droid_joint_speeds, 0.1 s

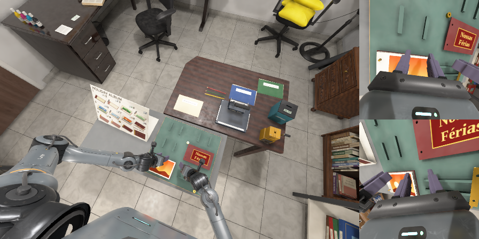R joints -21 12 -35 98 -13 -47 -128, 256 4 84, 25 42 -87, -1 -90 -43, 44. L joints 18 50 -90 106 5 -40 -90, 264 147 82, 36 -27 -89, -2 -96 28, 44. Torso joints 631. Base. Camera 212 20 978, 34 13 -93, 35 -94 0

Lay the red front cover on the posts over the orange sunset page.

[0.13, 0.14, 0.56, -0.05, -0.81, 0.11, 0.35, 0.53, 0.24, -0.46, 0.32, -0.41, -0.93, 0.21, 0.61, 0.53, 0.001, 0.000, 0.000, 0.00]
